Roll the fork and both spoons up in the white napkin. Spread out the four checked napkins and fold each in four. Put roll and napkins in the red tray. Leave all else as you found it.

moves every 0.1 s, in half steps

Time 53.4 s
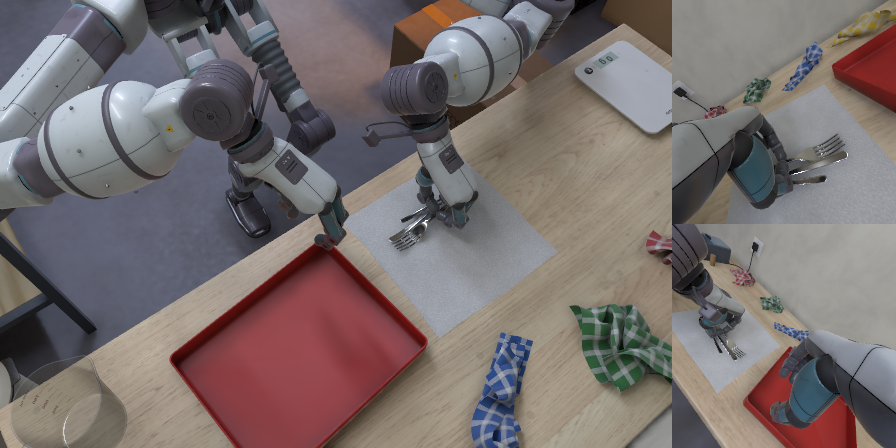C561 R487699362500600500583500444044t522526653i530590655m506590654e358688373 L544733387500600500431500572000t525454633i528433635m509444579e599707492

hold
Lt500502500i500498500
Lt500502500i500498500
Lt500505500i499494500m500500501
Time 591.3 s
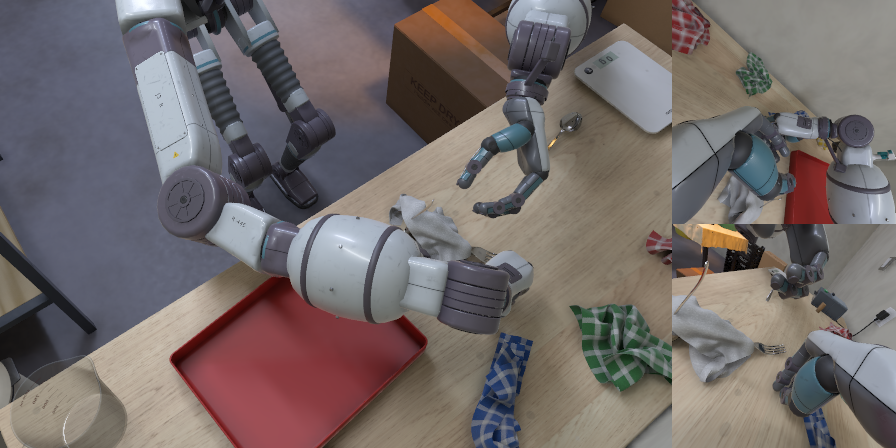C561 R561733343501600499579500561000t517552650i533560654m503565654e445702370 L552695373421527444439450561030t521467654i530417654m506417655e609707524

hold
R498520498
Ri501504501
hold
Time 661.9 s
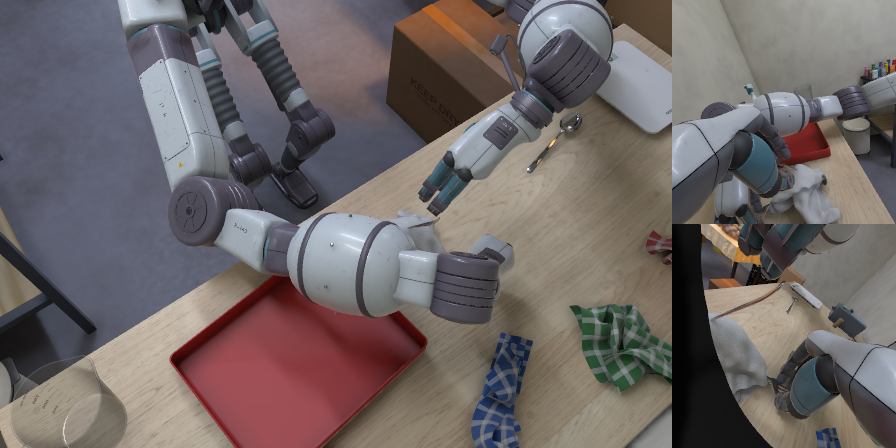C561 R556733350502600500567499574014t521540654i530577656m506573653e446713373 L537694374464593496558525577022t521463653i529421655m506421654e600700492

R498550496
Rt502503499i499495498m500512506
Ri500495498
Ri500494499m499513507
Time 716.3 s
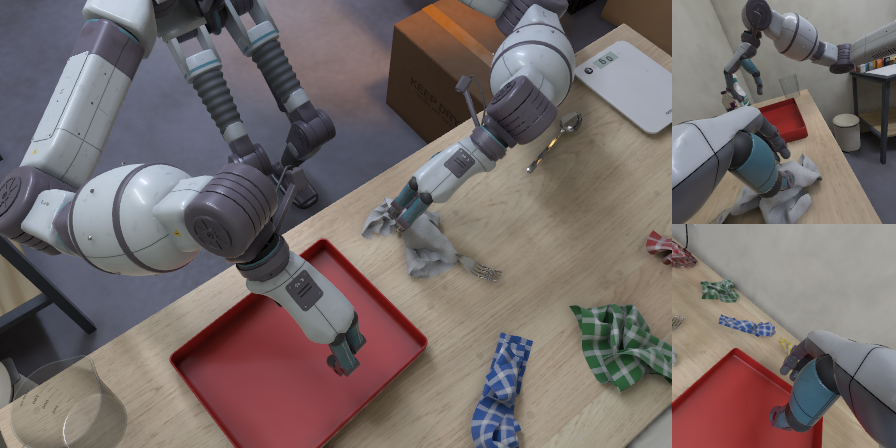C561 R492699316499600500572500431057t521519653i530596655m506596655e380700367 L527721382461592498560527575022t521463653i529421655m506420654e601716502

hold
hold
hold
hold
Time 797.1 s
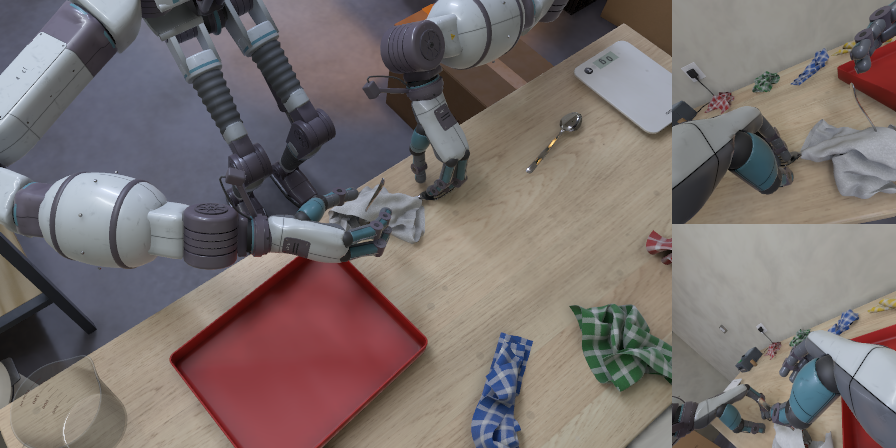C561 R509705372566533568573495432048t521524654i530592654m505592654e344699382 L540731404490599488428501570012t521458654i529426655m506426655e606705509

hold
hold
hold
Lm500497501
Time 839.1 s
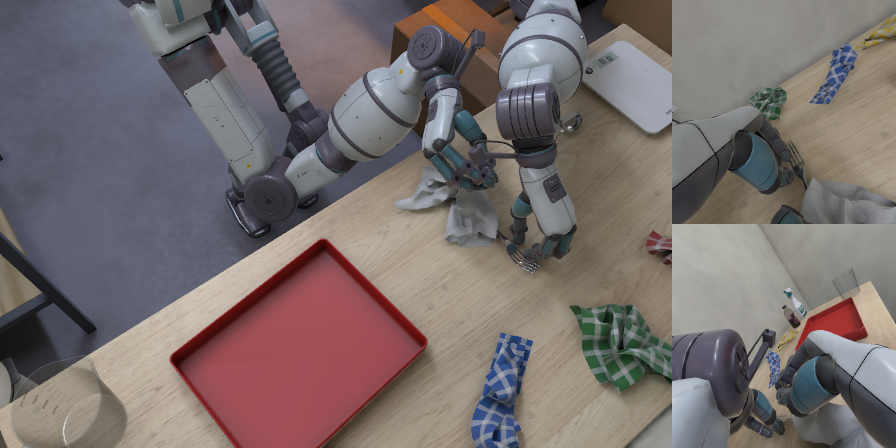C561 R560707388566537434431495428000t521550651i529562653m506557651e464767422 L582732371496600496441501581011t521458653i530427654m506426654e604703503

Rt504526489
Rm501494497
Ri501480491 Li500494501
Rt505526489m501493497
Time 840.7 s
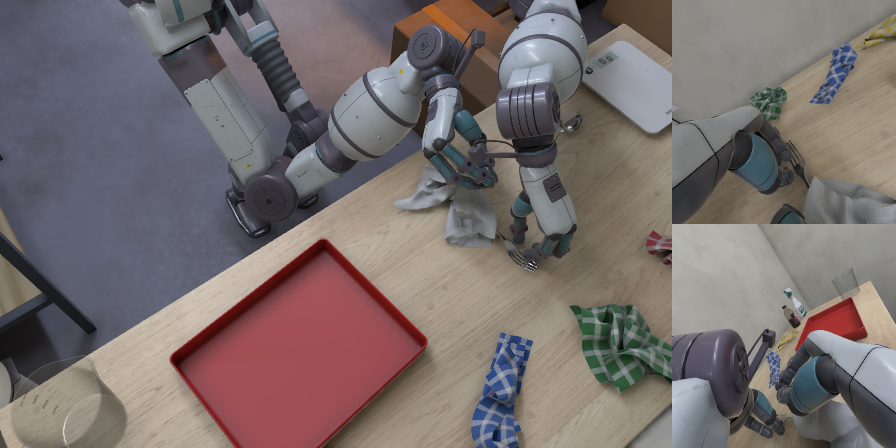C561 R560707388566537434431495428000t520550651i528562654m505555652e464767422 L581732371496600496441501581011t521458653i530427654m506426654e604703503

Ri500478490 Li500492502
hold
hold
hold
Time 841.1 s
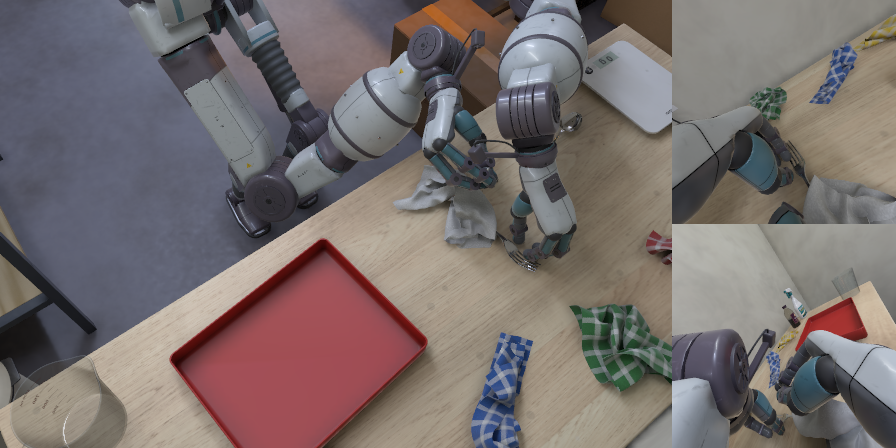C561 R560707388566537434431495428000t521550651i529561654m505555652e464767422 L581732371496600496441501581011t521458653i530426654m506426654e604703503

Li500491502
Ri499478489
hold
hold
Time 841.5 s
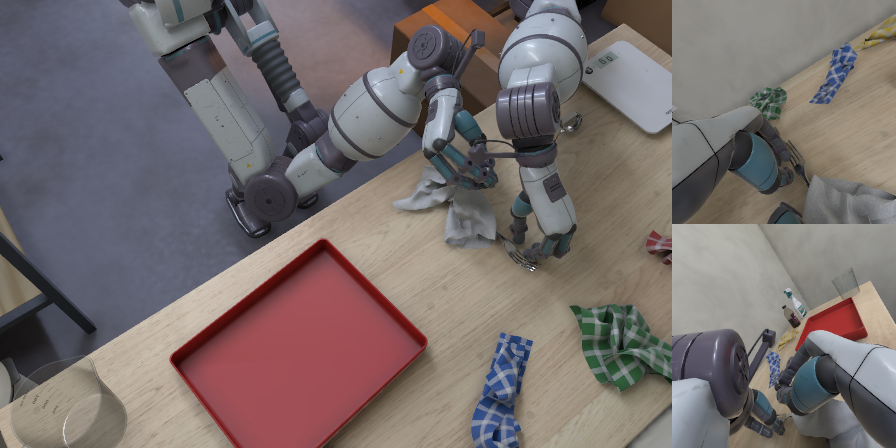C561 R560707388566537434431495428000t520550651i530561654m505555652e464767422 L581732371496600496442501581011t521458653i530426654m506426654e605703503

hold
hold
Li501491503
hold
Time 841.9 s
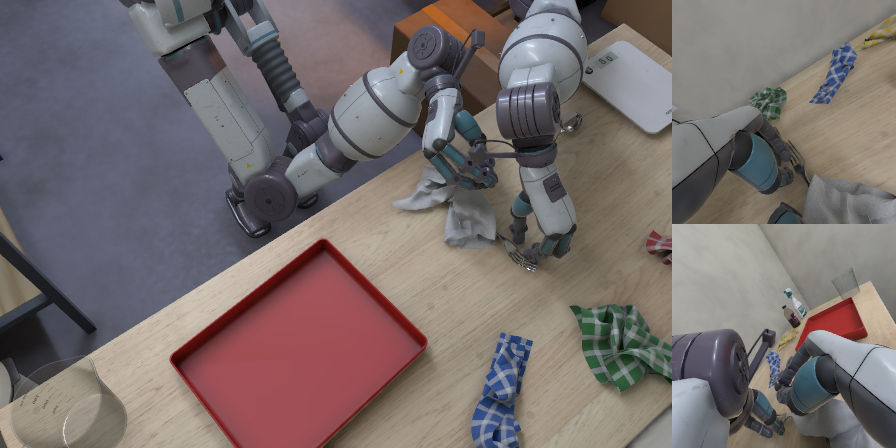C561 R560707388566537434431495428000t520550651i530561654m505555652e464767422 L581732371496600496442501581011t521458653i530426654m506426654e605703503

hold
hold
Li500490502
hold
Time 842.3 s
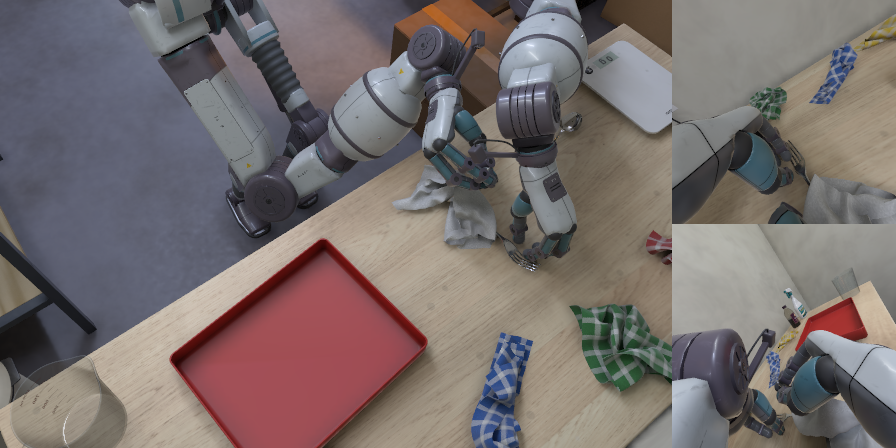C561 R560707388566537434431495428000t520550651i530561654m505555652e464767422 L581732371496600496442501581011t521458653i530426654m506426654e605703503

hold
hold
hold
hold
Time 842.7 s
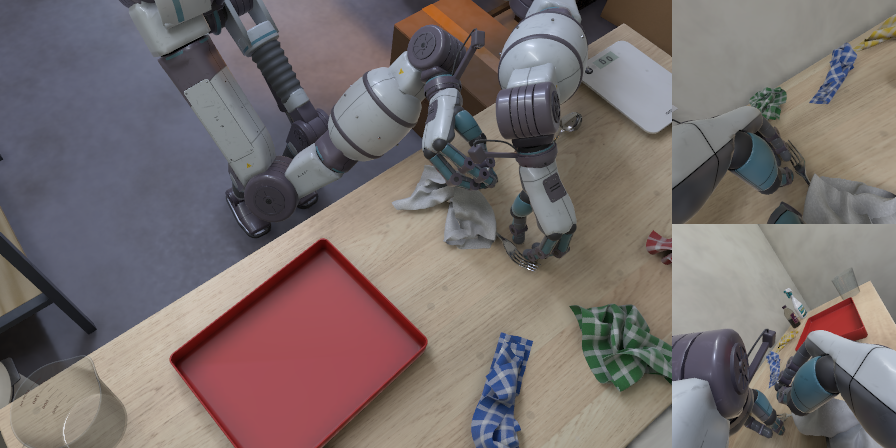C561 R560707388566537434431495428000t520550651i530561654m505555652e464767422 L581732371496600496442501581011t521458653i530426654m506426654e605703503

Li500490503
hold
hold
hold
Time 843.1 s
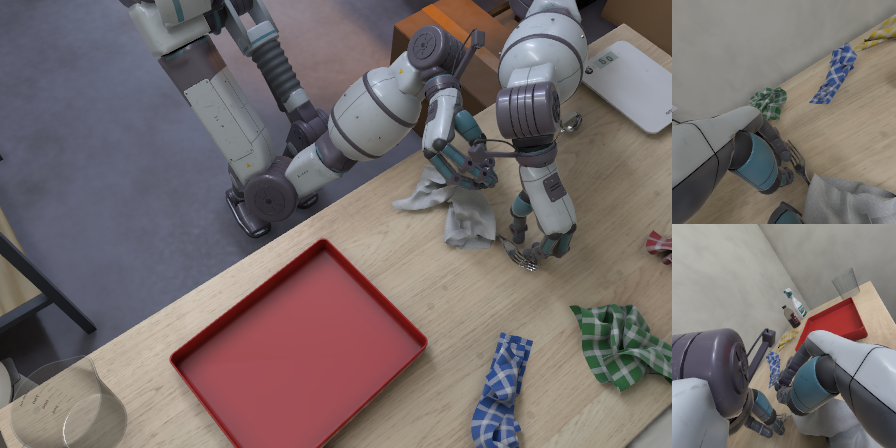C561 R560707388566537434431495428000t520550651i530561654m505555652e464767422 L581732371496600496442501581011t521458653i530426655m506426654e605703503

hold
Li501489502
hold
hold
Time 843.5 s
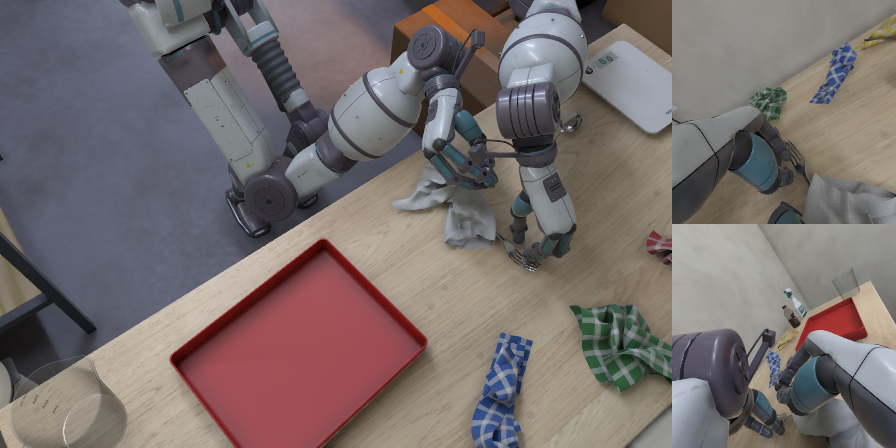C561 R560707388566537434431495428000t520550651i530561654m505555652e464767422 L581732371496600496442501581012t521458653i530426654m506426654e605703503

hold
hold
Li500489503
hold
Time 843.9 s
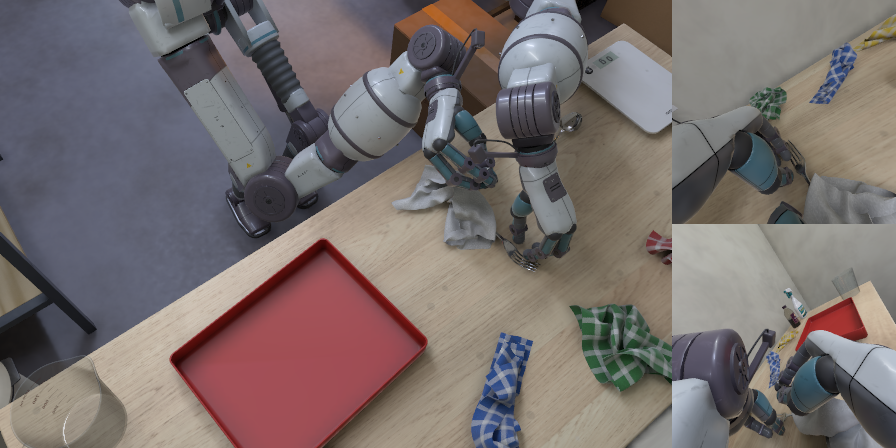C561 R560707388566537434431495428000t520550651i530561654m505555652e464767422 L581732371496600496442501581012t521458653i530426654m506426654e605703503

hold
hold
hold
hold
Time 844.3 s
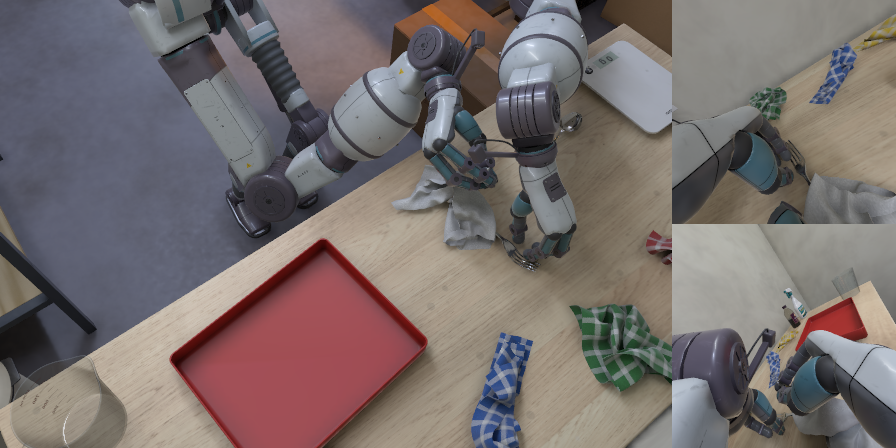C561 R560707388566537434431495428000t520550651i530561654m505555652e464767422 L581732371495600496442501581012t521458653i530426655m506426654e605703503

hold
hold
R500500500502492498500e491502493
R500502500506482497500
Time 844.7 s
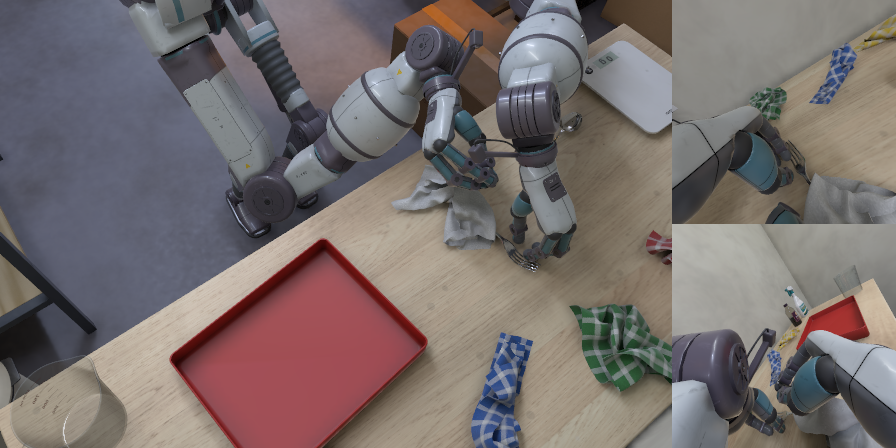C561 R561707388568537437433496426000t520550651i530561654m505555652e464768422 L581732371495600496442501581012t521458653i530426655m506426654e605703503

R498502498509472493500
R496502496511466491500e456522496
R496502496511464491500
R498502496511462491500 Li500490502
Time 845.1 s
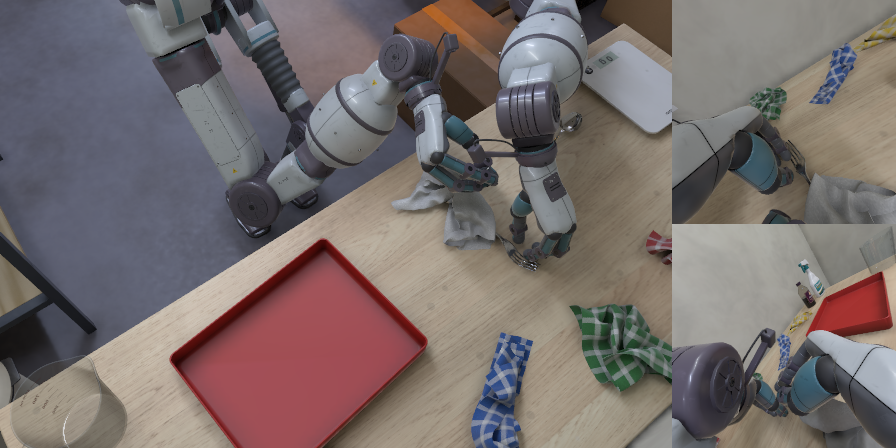C561 R561707389583537458453506412000t520550651i530561654m505555652e456772421 L581732371496600496442501581012t521458653i530425655m506426654e605703503

R498502496511464493500e453516490
R498502496511466493500e447502469
R498502496511468491500e439490448
R498502496511468491500e431484439 Li500491503
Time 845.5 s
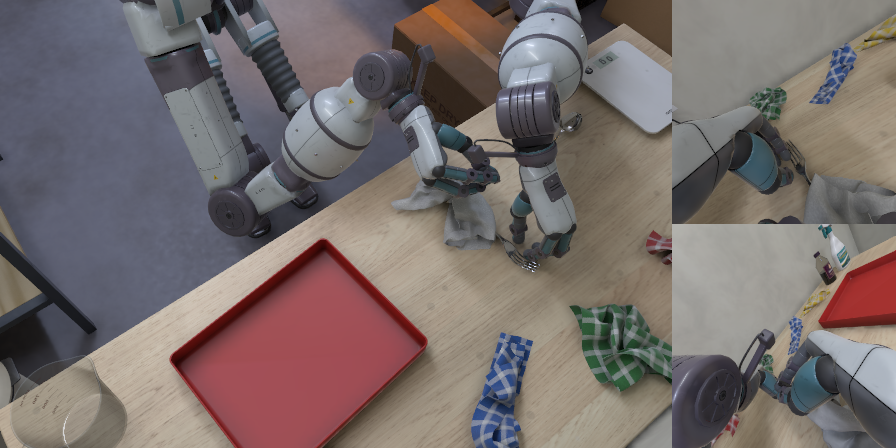C561 R562708389592534481475515404000t520551651i530561654m505555652e446772416 L581732371496600496442501581012t521458653i530425655m506426654e605703503

R496502496511466493500e431482441
R496502498511466493500e436488456
R498502498511466493500
R498502496511466493500
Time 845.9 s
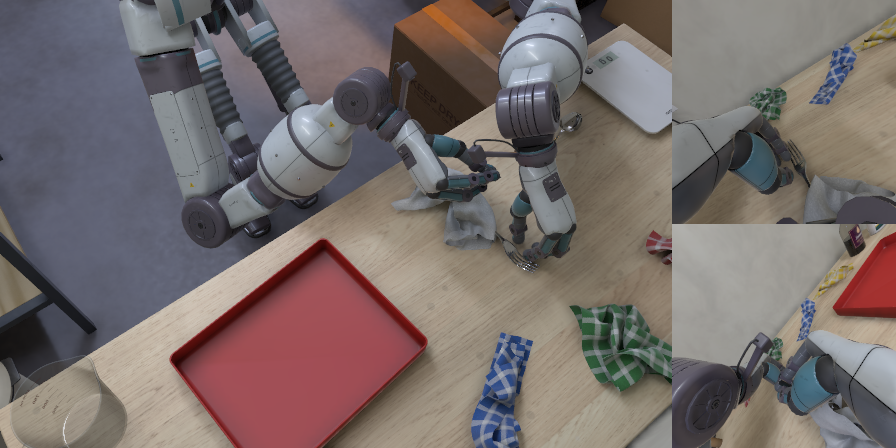C561 R561708390595530506499523403000t520551651i530561654m505556652e434770407 L581732371496600496442501581012t521458653i530426655m506426654e605703503

R498502496511468491500 Li501491502
R498502496511468491500e451496483
R500504496509466493500
R501502494509466491500 Li500491501
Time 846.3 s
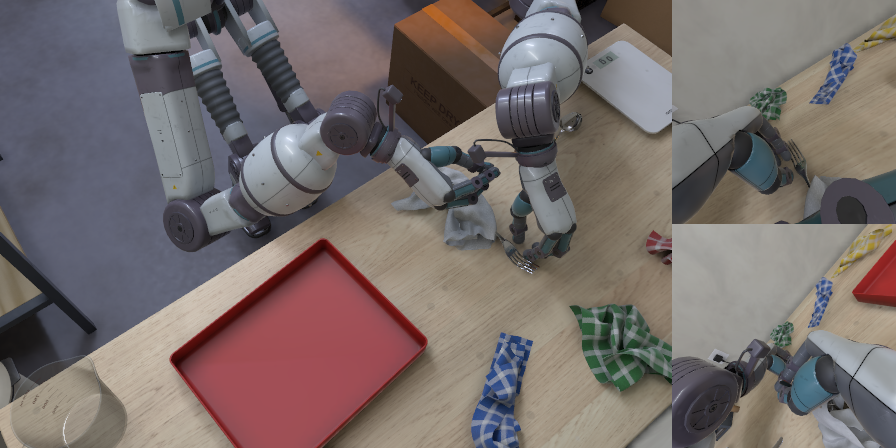C561 R561708391592524530523529407000t520551651i530561654m505556652e425769404 L581732371496600496442501581012t521458653i530425655m506426654e605703503

R499504494511466491500
R499504494513464491500m502494497
R501504494513462491500
R501504494513464491500 Li500492502
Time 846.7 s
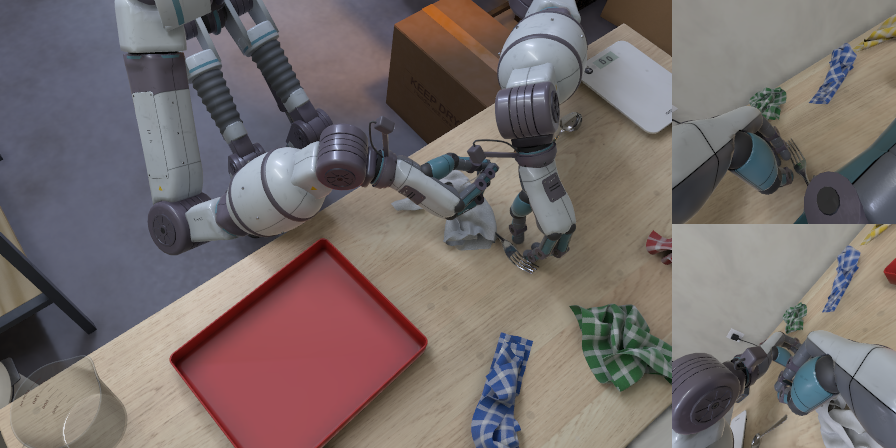C561 R561707392584516551544534417000t520551651i530561654m505556652e418767400 L581732371496600496442501581012t521458653i530424654m506426654e604703503

R502504496500500500500 L502504498500500500500i500493502
L502504496
Ri499480490m501496496 Li500496501
Rt505526488m501494496
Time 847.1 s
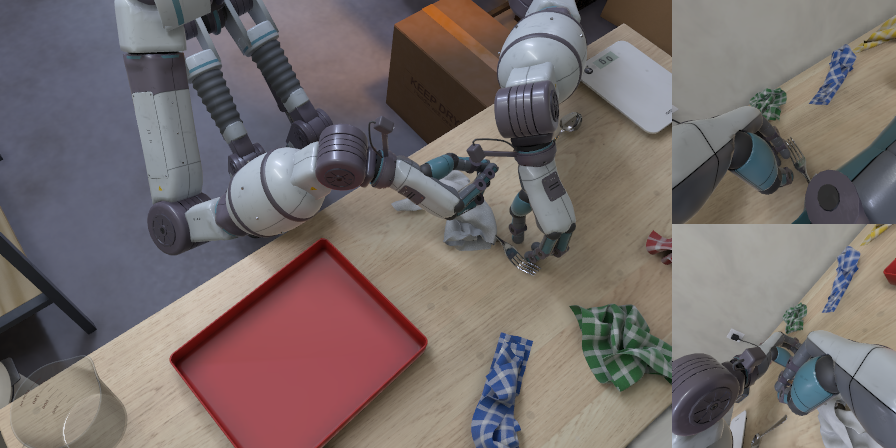C561 R561707392584516551544534417000t520551651i530561654m505556652e418767400 L581732371496600495442501581014t521458653i530421656m506426654e604703503

Li500500501
Rt505524488i500481490m501494497 Li500501500
Rt504517492i501487494m501500499 Li500501500
Rt503510495i502493496m501503500 Li500502499
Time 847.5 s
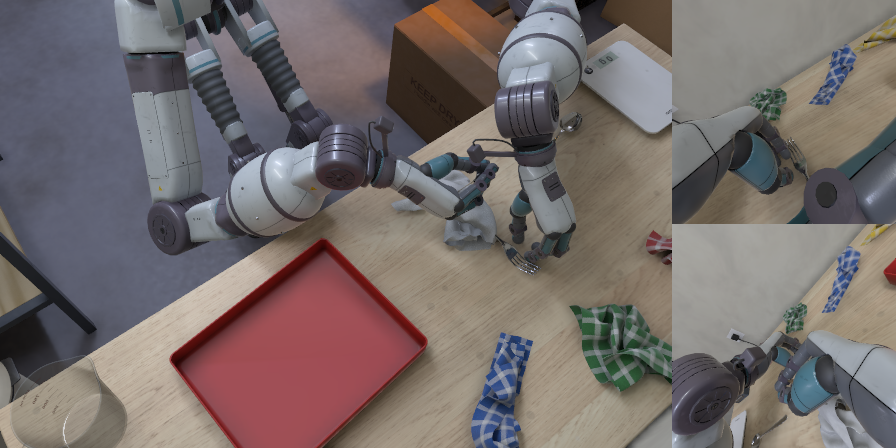C561 R561707392584516551544534417000t519552650i530561654m504557652e418767400 L581732371496600495442501581014t521458653i530422656m506426654e604703503

Rt501502498i501498499m500505502 Li500503499
Rt500494501i499504501m500506503
Rt499493501i500504501 Li500503499
Ri500503501 Li500503500
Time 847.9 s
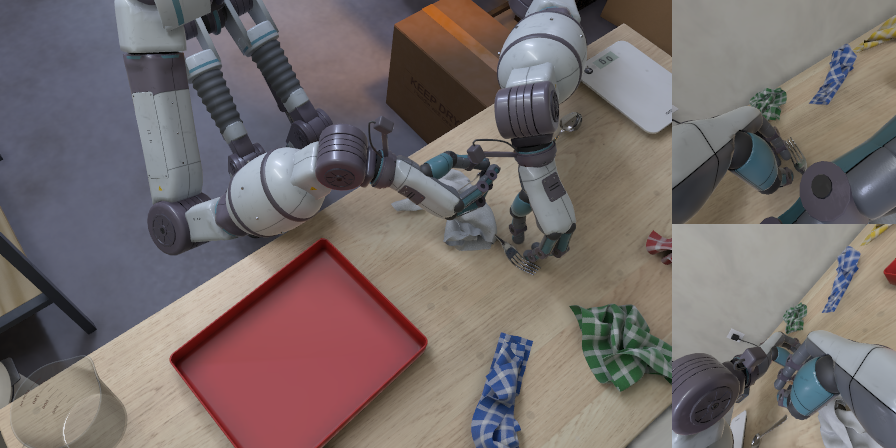C561 R561707392584516551544534417000t520548650i532564654m505564654e418767400 L581732371496600495442501581012t521458653i530424655m506426654e604703503

Rt501506498i499495498m500498499 Li500503500
Rt503521493i498486494m501493496
Rt501492502i499502501m500501500
Rt500491503 Li500501499
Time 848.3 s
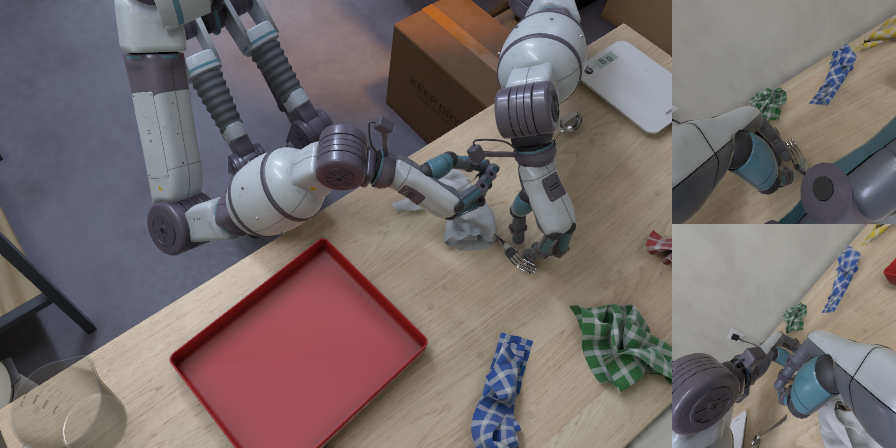C561 R561707392584516551544534417000t520551650i531563654m505562653e418767400 L581732371496600495442501581011t521458653i530426655m506426654e604703503

Rt500493503
hold
Rt501502501
Rt501503500i500499499m501500500
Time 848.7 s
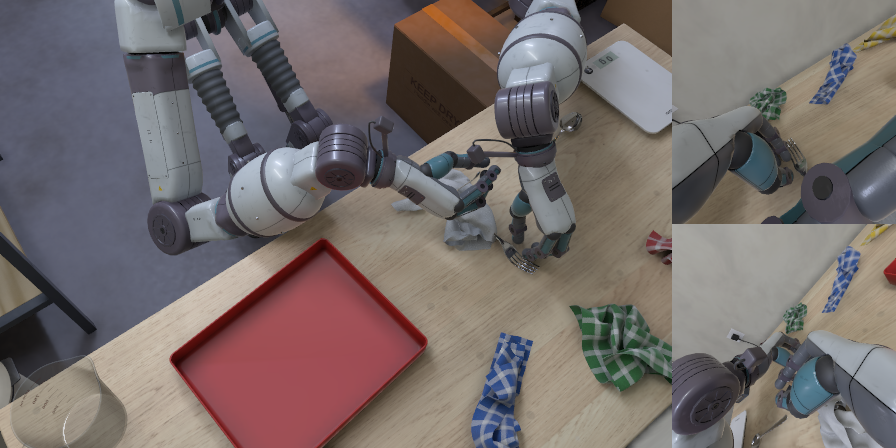C561 R561707392584516551544534417001t520544653i530566655m505565654e418767400 L581732371496600496442501581011t521458653i530427654m506426654e604703503

Rt501504500
Rt500504500 Li500499501
Rt500503500
Rt500504500i499499500
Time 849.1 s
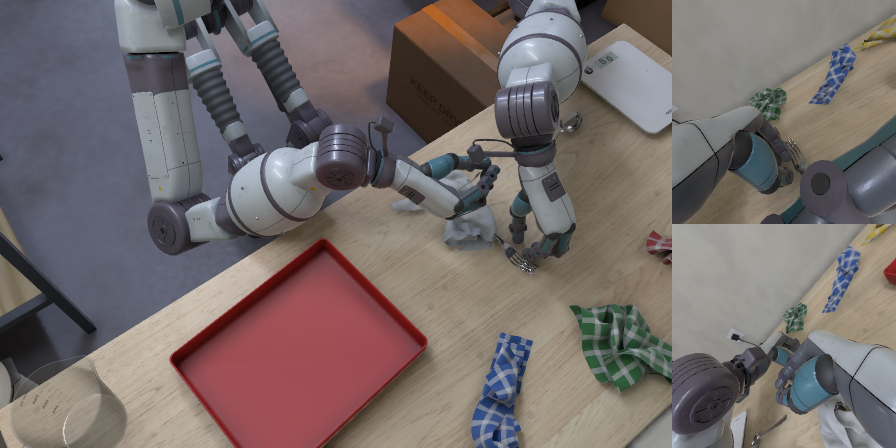C561 R561707392584516551544534417000t521548653i530565654m506565654e418767400 L581732371496600496442501581011t521458653i530427655m506426654e604703503

R504504498t501503499i499498499m500499499
Rt502515495i499490496m500494498 Li500498500
Rt504526489i499482492m501491496
Rt503520492i499486494m501494497
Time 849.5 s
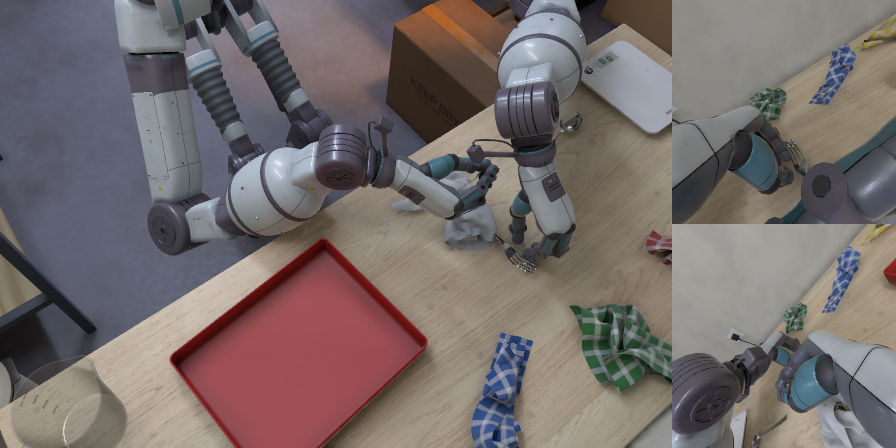C561 R561707392584516551544534417000t520552652i529564654m506561653e418767400 L581732371496600496442501581011t521458653i530427654m506426654e604703503

Rt502511496i500491497m500498499 Li500498501
Rt501503498i501496499m499501500
Rt501498500i502500500m499503501
Rt500498500i501500500m500502501 Li500498500
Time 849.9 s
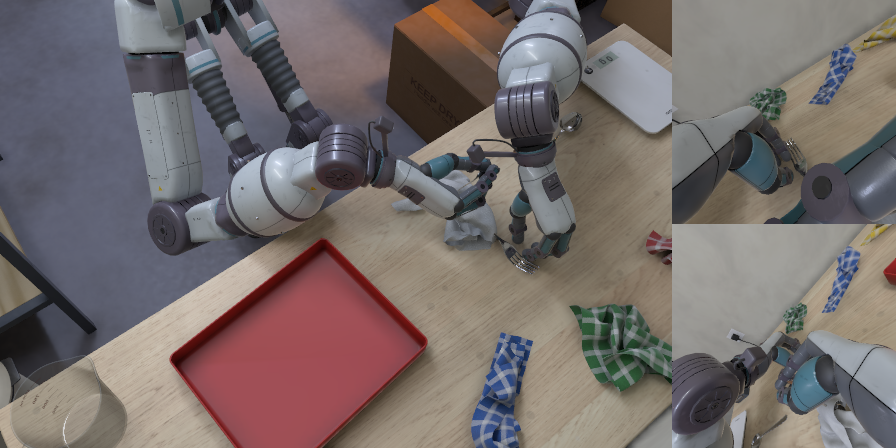C561 R561707392584516551544534417000t520550652i530565654m505563654e418767400 L581732371496600496442501581011t521458653i530426655m506426654e604703503

hold
hold
Rt502512496i499492497m500496498
Rt504524490i499484493m501492496
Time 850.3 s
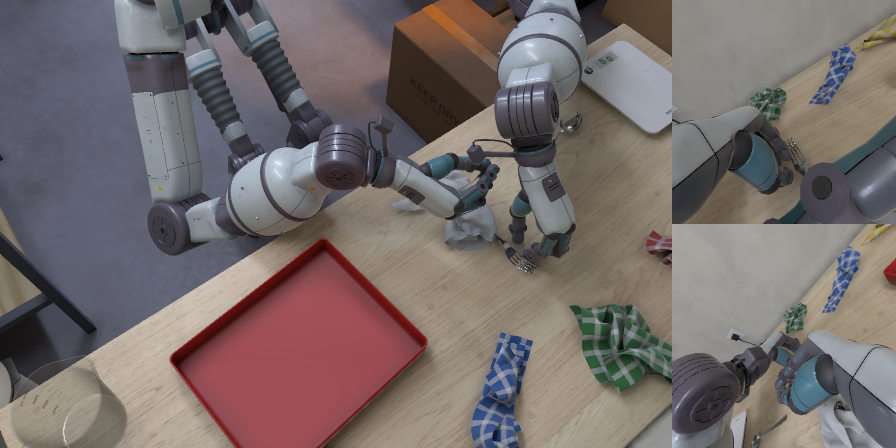C561 R561707392584516551544534417000t520550652i530564654m506563654e418767400 L581732371496600496442501581012t521458653i530426654m506426654e604703503

Rt504526488i499482491m501491495
Rt503517492i499488494m501495497 Li500498501
Rt501508497i495496498m500498499
Rt500498500i495504501m499500500
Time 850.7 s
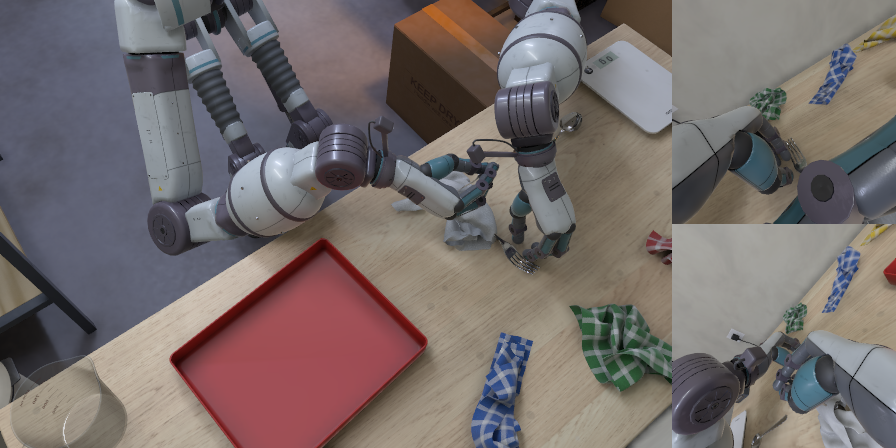C561 R561707392584516551544534417000t519557649i532562653m506562653e418767400 L581732371496600496442501581012t521458653i530425655m506426654e604703503

Rt500492502i498505502m499502501
Rt501492502
Li501499501
Rt500496501
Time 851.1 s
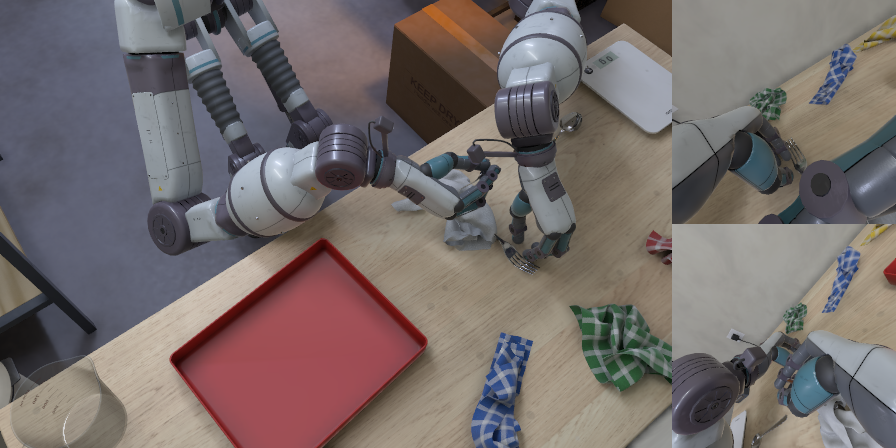C561 R561707392584516551544534417000t520550651i532565655m505564654e418767400 L581732371496600496442501581012t521458653i530425655m506426654e604703503

Rt501510496i499492497m500497498 Li500499500
Rt503523491i499484493m501492496 Li500499500
Rt504528488i498481491m501490495
Rt503519492i498487494m501494497
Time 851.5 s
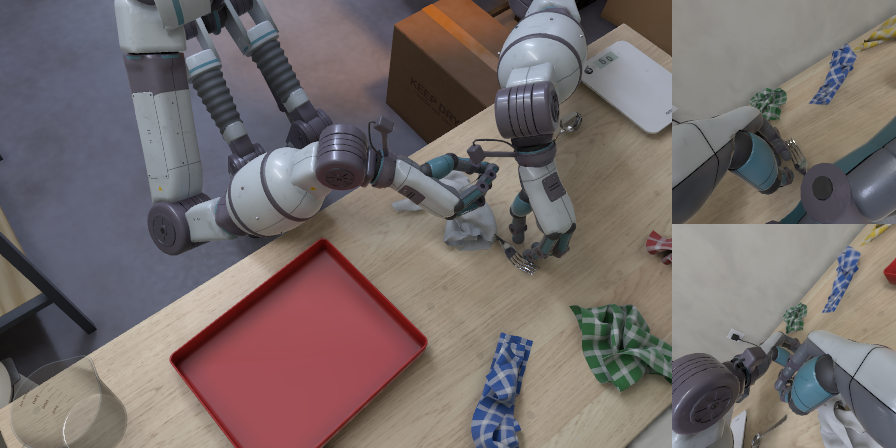C561 R561707392584516551544534417000t517555649i527563654m504562653e418767400 L581732371496600495442501581012t521458653i530425655m506426654e604703503

Rt503510496i500492497m501497499e495492491
Rt504503499i504496499m501499500e475472469
Rt501495501i499502501m500501501e457452448 Li499500500
Rt500492502i500504501m500502501e451440441
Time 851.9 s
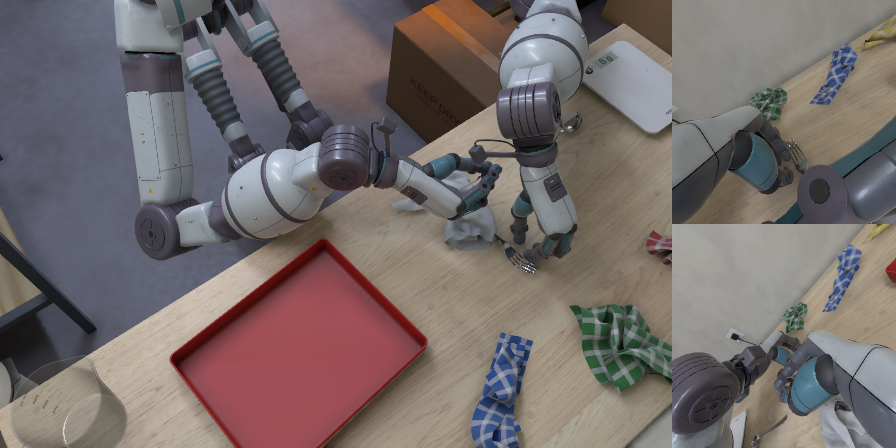C561 R562708392584516551544534417000t519554649i532563654m505563654e413762395 L582732371496600495442501581011t521458653i530426655m506426654e605703503

Ri500503501e453436443
Rt500496501e457432446
R500500500t501507498i499495498m500498499e461432450
Rt503520493i498486494m501493496e464430452 Li500499500
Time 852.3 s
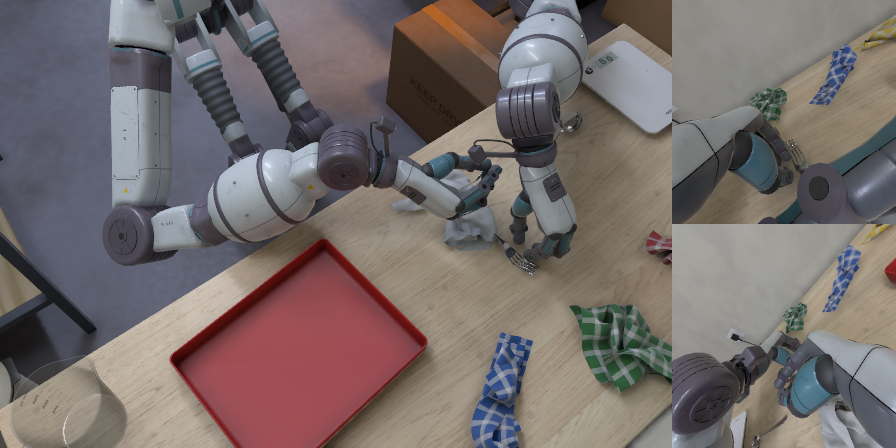C561 R561707392585516551544534417000t520551650i532564654m505563654e404749384 L581732371496600495442501581011t521458653i529426655m506426654e605703503

Rt505529487i498480490m501490494e468428455
R500502500t504522491i498485493m501493496e472428459
Rt504513495i503489496m500496498e475428464
Rt504506497i505494498m500498499e477428466
